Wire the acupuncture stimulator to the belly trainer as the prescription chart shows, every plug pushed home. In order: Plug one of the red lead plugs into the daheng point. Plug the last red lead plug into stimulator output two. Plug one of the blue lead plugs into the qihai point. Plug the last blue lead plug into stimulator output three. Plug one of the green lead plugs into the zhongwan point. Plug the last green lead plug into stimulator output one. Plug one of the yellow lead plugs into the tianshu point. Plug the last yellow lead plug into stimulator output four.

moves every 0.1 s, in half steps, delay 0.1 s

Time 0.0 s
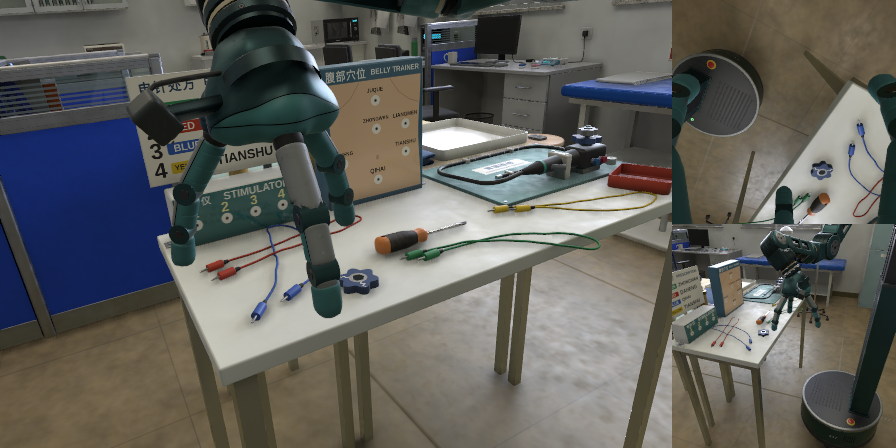C522 R486537337500600500459500591148t500416653i573542653m427542653e545485353

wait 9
R498502502
R493514516507494505500t500506500i495497500m505497500
R487530534516488509500t500512500i490494500m510494500
R482544547523482511500t500511500i490494500m510494500
R477550554525480513500t500509500i491495500m509495500
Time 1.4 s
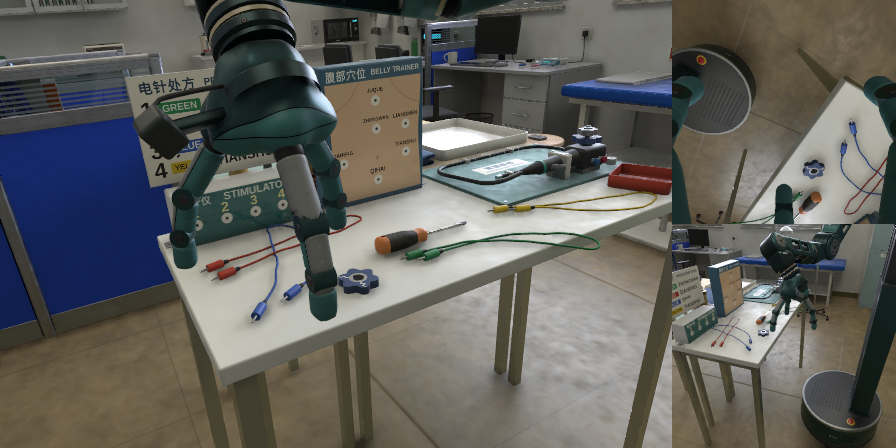C522 R484541342496600507454492589134t500425653i565538653m435538653e544484353

R478544550523482513500t500506500i491495500m509495500
R484534540519486512500t500505500i491495500m509495500
R493520522t500505500i491495500m509495500
R498508509505498503500t500507500i491495500m509495500
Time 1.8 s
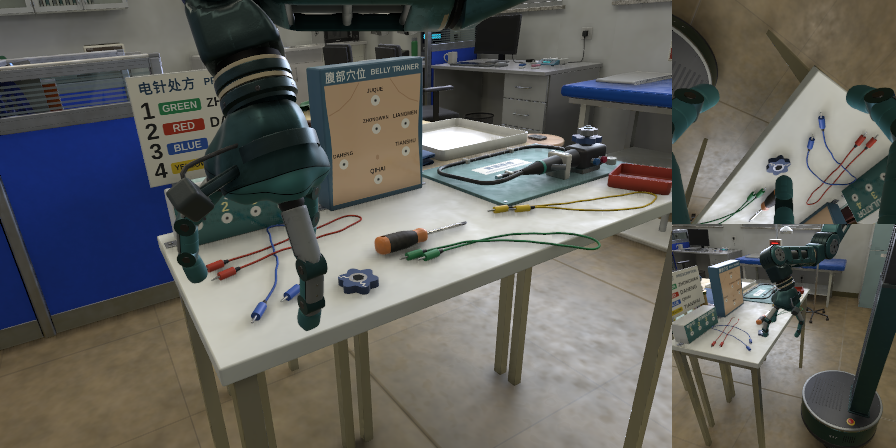C522 R480550352486597521446475580112t500433653i555532653m445532653e544484353

Rt500508500i491495500m509495500
Rt500508500i490494500m510494500
Rt500508500i490494500m510494500
Rt500508500i490494495m510494495 B501500503
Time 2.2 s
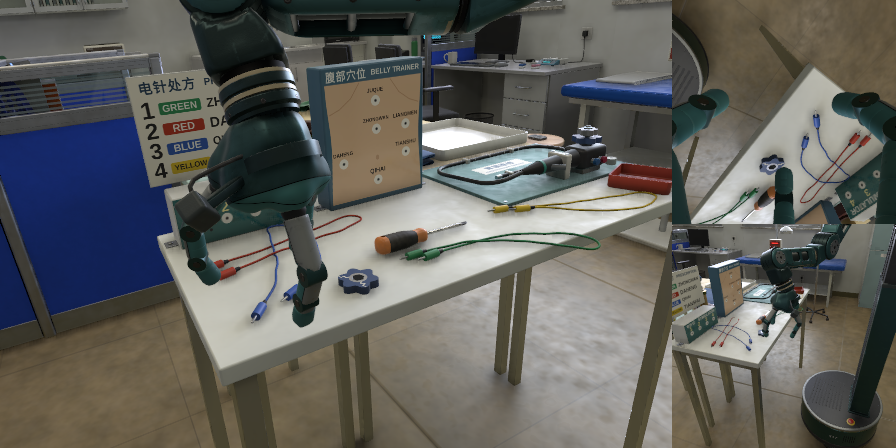C522 R480550352485596522446474580090t500442653i544525653m456525653e544484353

Rt500508500i490494490m510494490 B504500510
Rt500508500i490494486m510494486 B508500520
R500500500t500511494i490494488m510494488 B511500531
R498500500t500512490i491495493m509495493 B514501540
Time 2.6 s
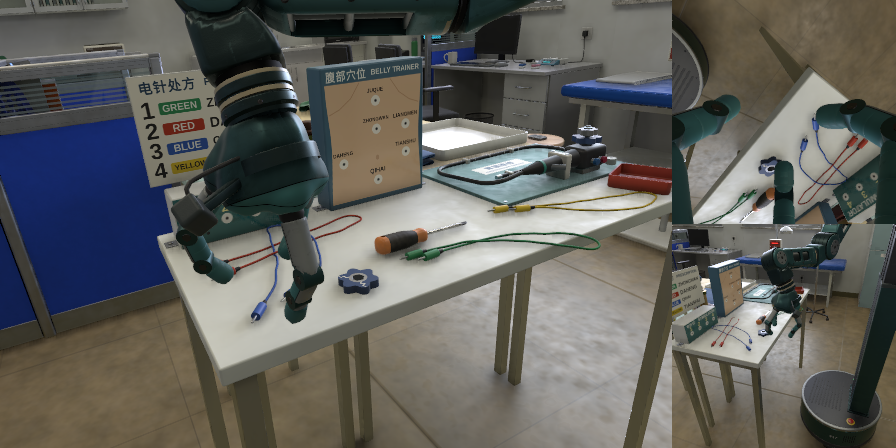C522 R478550349484596521443474578062t500452653i530517641m470517641e542485352

Rt500512487i491495497m509495497 B518501549
Rt500512489i495497499m505497499 B521501556
R500500498t500510493i495497500m505497500 B524501563
Rt500507497 B526502570
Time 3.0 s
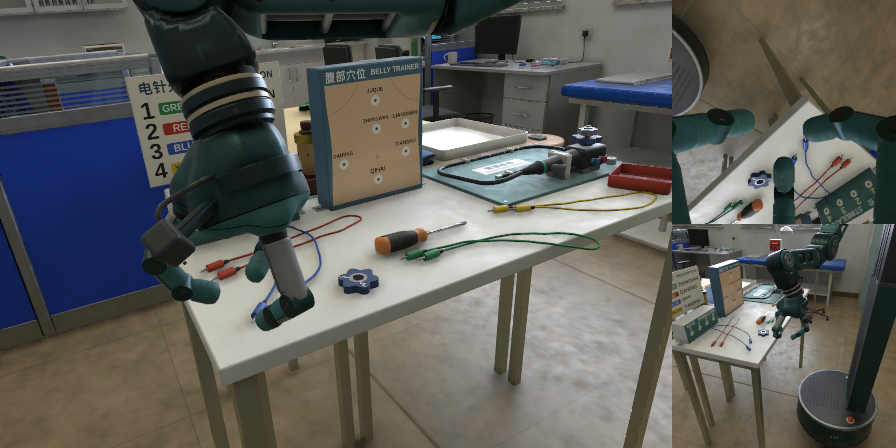C522 R474550336482596519432474569037t500469638i521512637m479512637e536484349

Rt500505499i498499500m502499500 B528502575
Rt500505500 B530502579
Rt500505500 B531502581
B531503585
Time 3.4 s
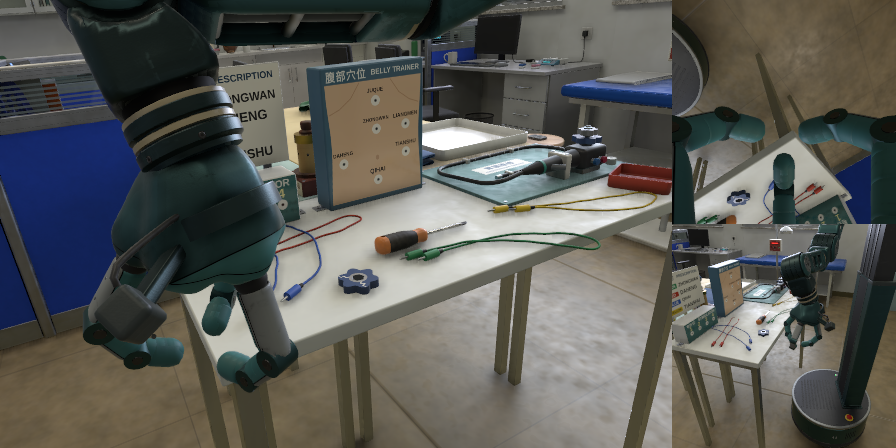C522 R471550316478596514419474552029t500476637i519511637m481511637e529484342

B532503586
B532503585
B531503581
B530503580
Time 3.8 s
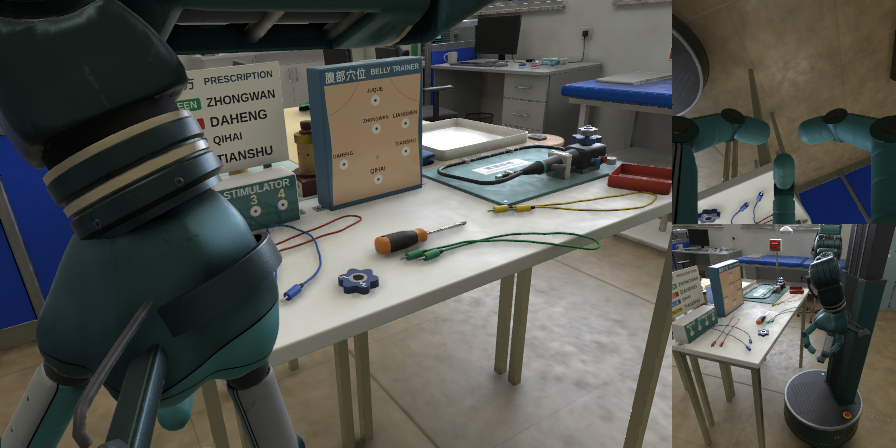C522 R473550294475596509409474531027t500478637i519511637m481511637e523484333

B529502576
B527502571
B525502566
B523502561
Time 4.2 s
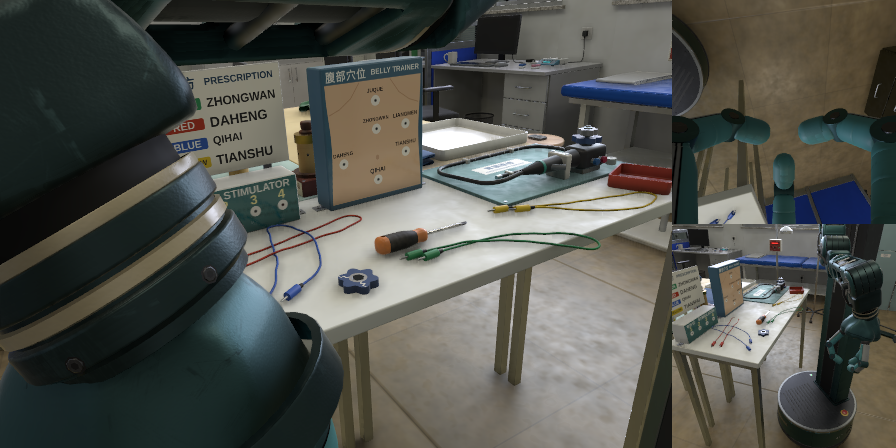C522 R479550275474597503404474510027t500478637i519511637m481511637e520484324

B520501552
R500500500 B516501544
B513501535
B510501527
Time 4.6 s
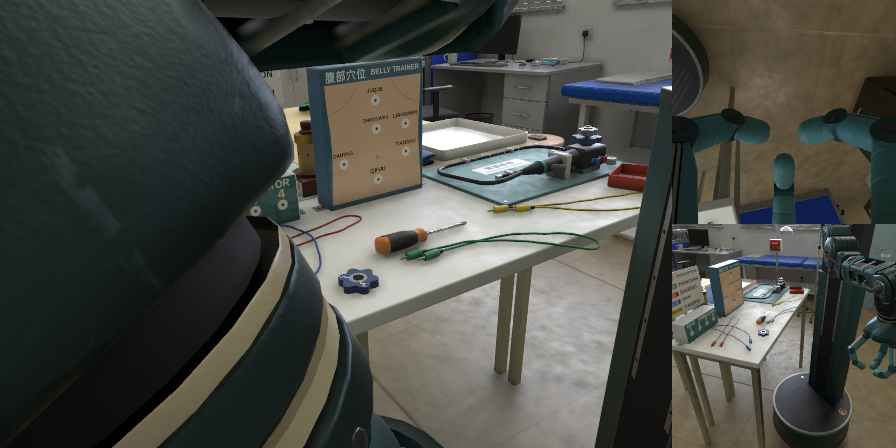C522 R485550263474597499404474496027t500478637i519511637m481511637e518484318

R500500502 B506501517
R498500502
hold
hold
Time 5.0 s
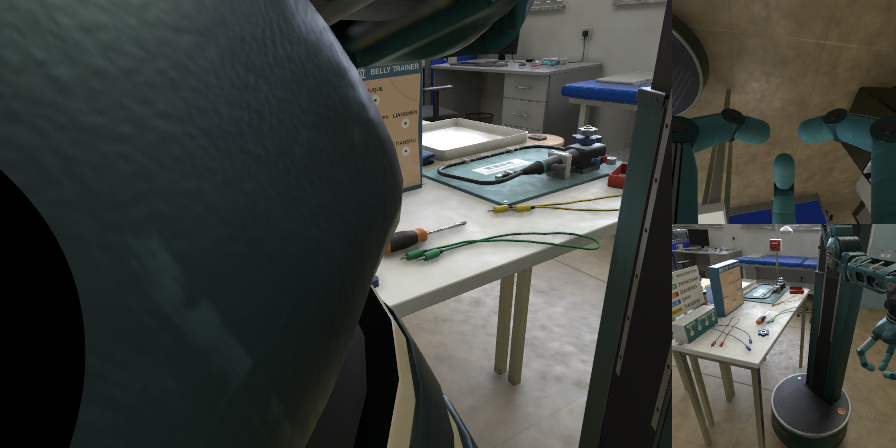C522 R487550260474597498404474492027t500478637i519511637m481511637e518484317

hold
hold
hold
R483506524499496504500 B500500500
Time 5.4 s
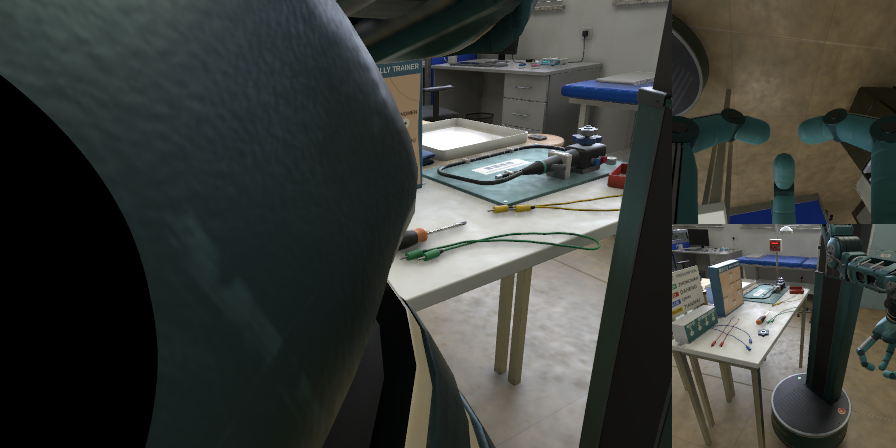C522 R487550260474596498404474492027t500478637i519511637m481511637e518484317

R467512552500492508500
R454516580498488511500
R448518591497486513500
R448520598499486513500
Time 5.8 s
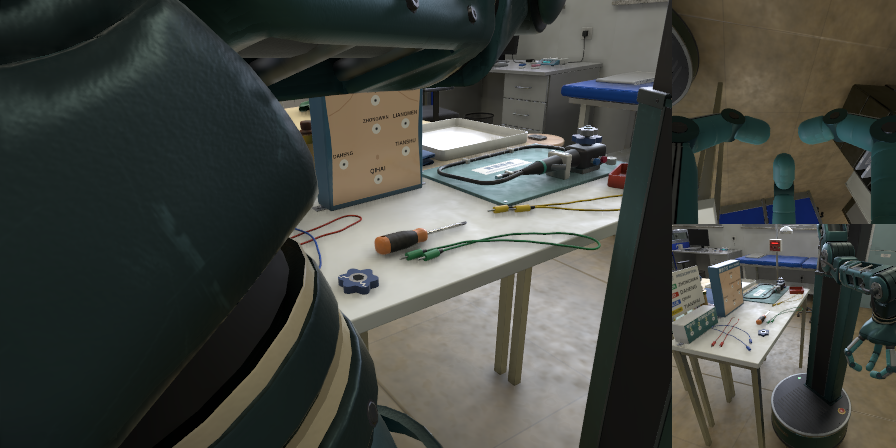C522 R480553272469595495406468487027t500478637i519511637m481511637e519493329

R450520599499486515500
R452518599499486513500
R457518602499488513500
R459516601498488511500
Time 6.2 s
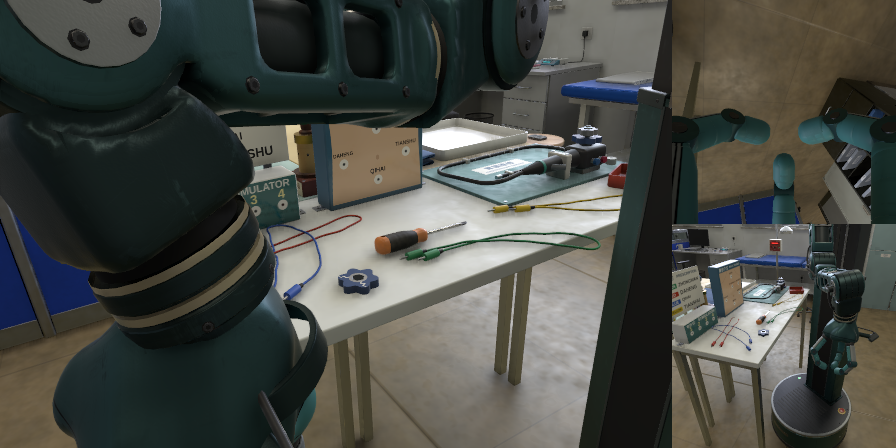C522 R469556292461592490411460478027t500478637i519511637m481511637e523500344

R464516604498488511500
R466516606498490511500
R468516605498492509500
R470514607498492509500
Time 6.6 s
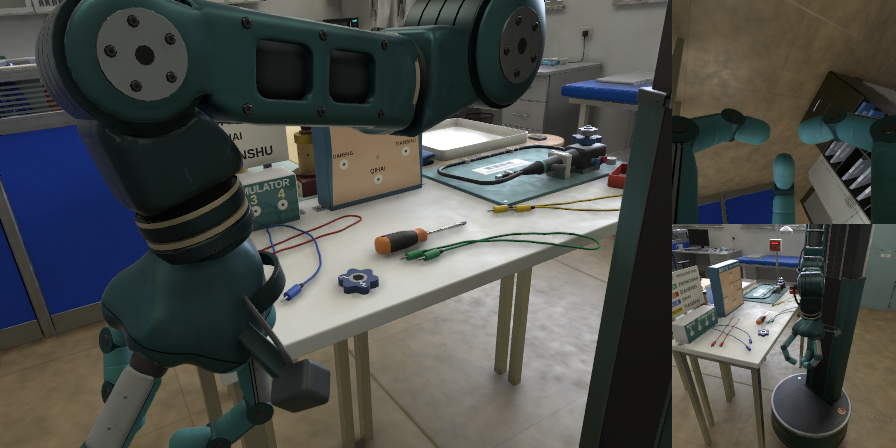C522 R462559311456589485416454472027t500478637i519511637m481511637e527504353

R475512608498492509500
R479512609499492506500
R481512609499492506500
R483512610499494504500
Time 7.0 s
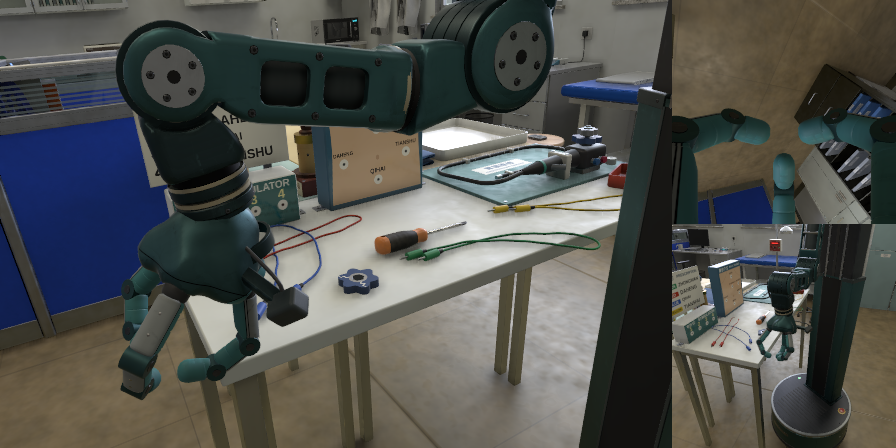C522 R457562334453586480420449468027t500478637i519511637m481511637e532506362

R485510610499494504500
R489508609501496504500
R494510610501496504500
R496508611500496502500
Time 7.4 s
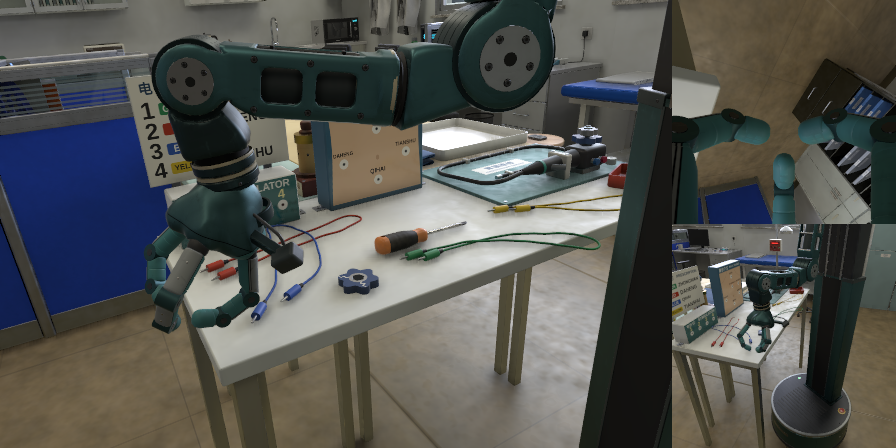C522 R454564356451584477423446465027t500478637i519511637m481511637e534507367

R498508611500496502500
R498506611
R502506610500498502500
R504504612
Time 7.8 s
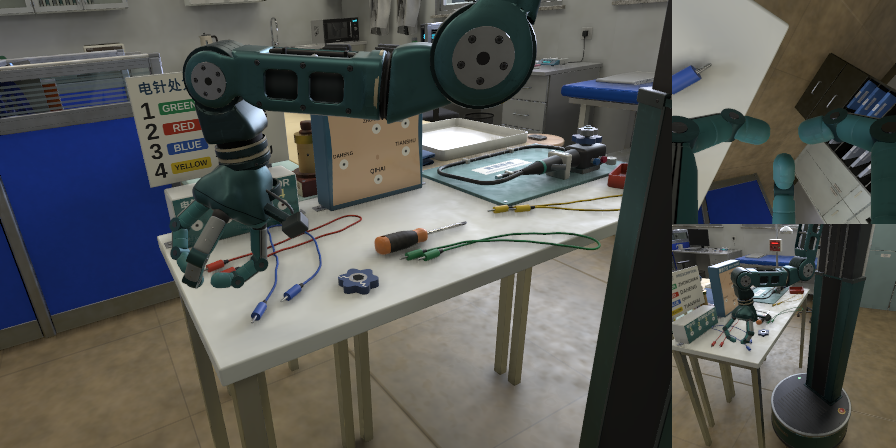C522 R453566383451583475425445463027t500478637i519511637m481511637e531506373

R508504611502500500500
R510504608
R511504606
R510502590502500498500
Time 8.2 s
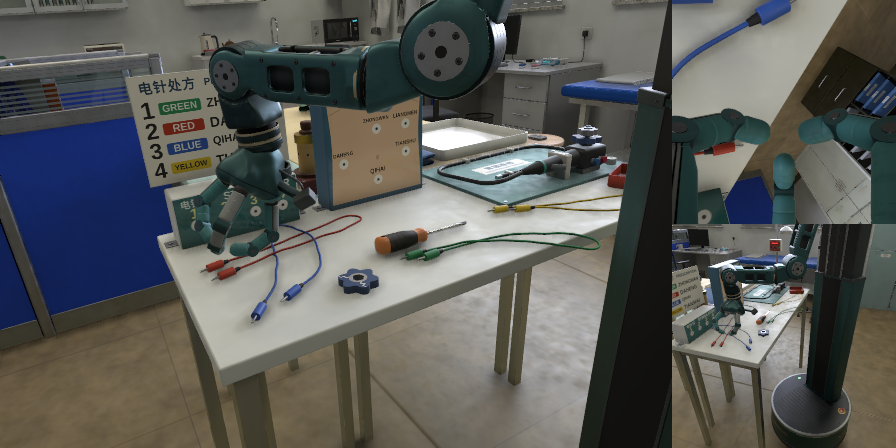C522 R455567405451583475426444463027t500478637i519511637m481511637e526504381

R509500570
R505500540
hold
hold
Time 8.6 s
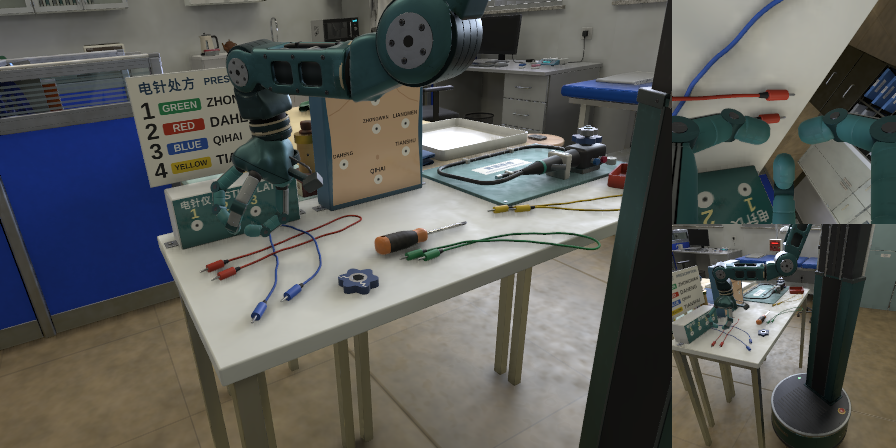C522 R456567418451584475425445463027t500478637i519511637m481511637e524502386

hold
hold
Rt500505505
Rt500508508
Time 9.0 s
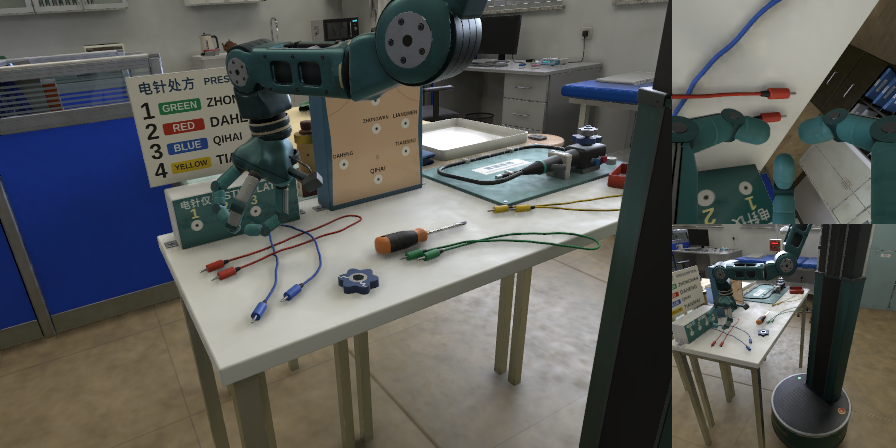C522 R456567418451584475425445462027t500478637i519511637m481511637e524502386

Rt500514501
Rt500522488
Rt500522487
Rt500520486
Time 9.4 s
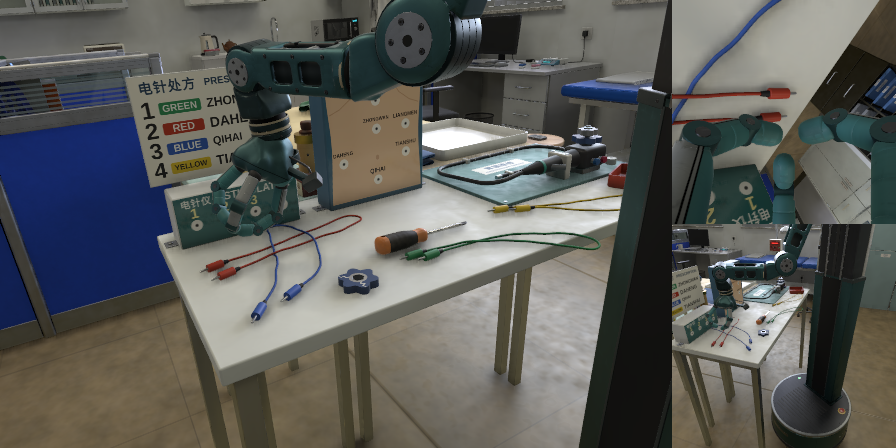C522 R456567418451584475425445462014t500498635i519511637m481511637e524502386

Rt500518484
Rt500517483
Rt500515484
Rt500511488
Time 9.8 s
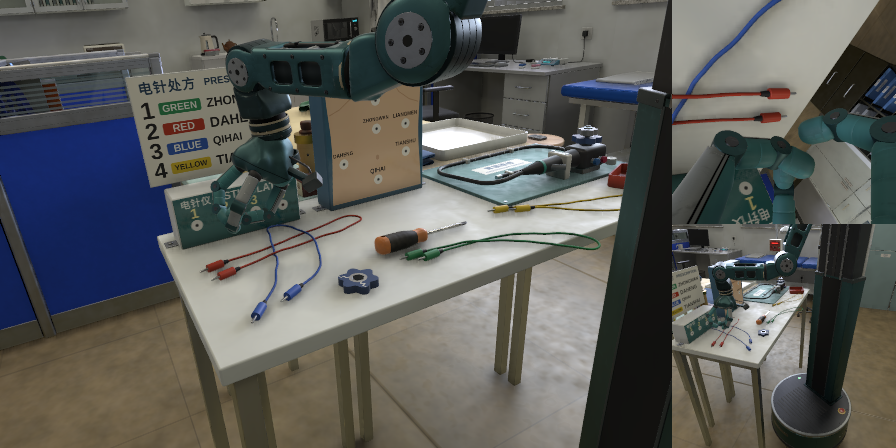C522 R456567418451584475425445462027t500521616i519511637m481511637e524502386

hold
hold
R501520496502502500500
R502542491502502498500
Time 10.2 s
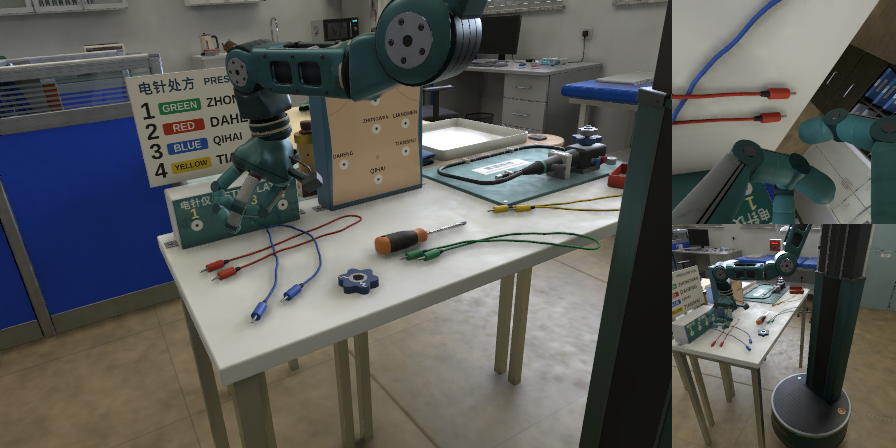C522 R456567418451584475425445462032t500529607i519511637m481511637e524502386

R503556487502504498500
R502554489502504498500
R502550491502502498500
R499540496
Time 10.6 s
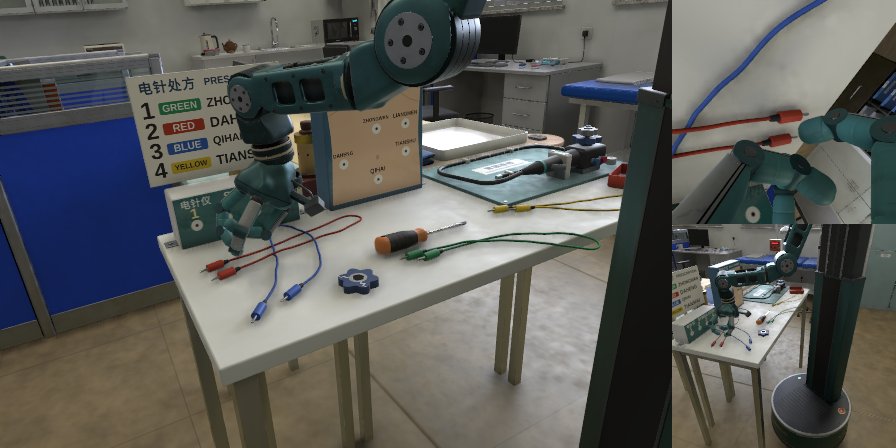C522 R457578416452585477423447464033t500530607i519511637m481511637e522502386

R500530498
R500520500
R502510500
R500504500
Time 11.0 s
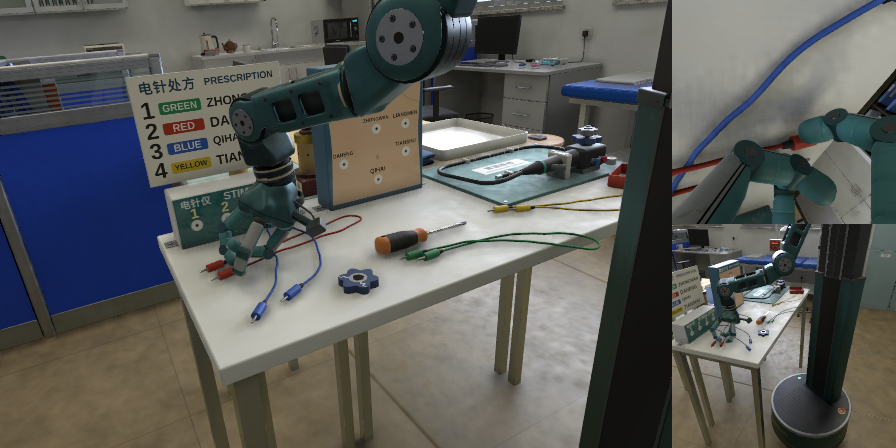C522 R457584415453585477423447463033t500530606i519511637m481511637e521501386

hold
hold
Ri493496502m507496502
hold
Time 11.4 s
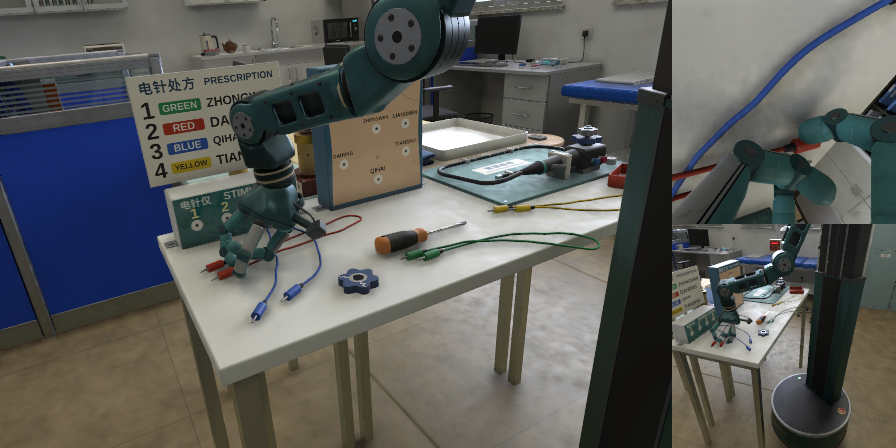C522 R457584415453585477423448463033t500530607i519511637m481511637e521501387

Rt500500499i491495498m509495498
Ri489494495m511494495
Rt500500501i489494493m511493493
Rt500500501i489494494m511494494
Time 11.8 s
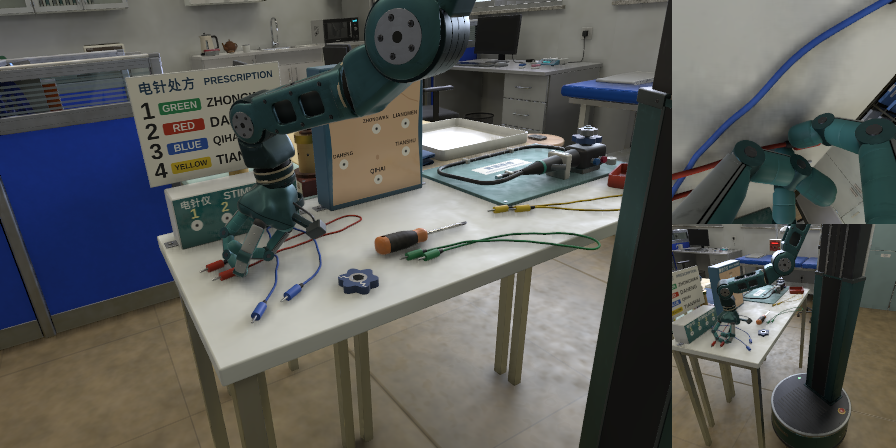C522 R457584415453585477423448463019t500530606i510506637m489506637e521501387

Ri489494494m511494494
Ri489494493m511494493
Rt500499498
Rt500499497
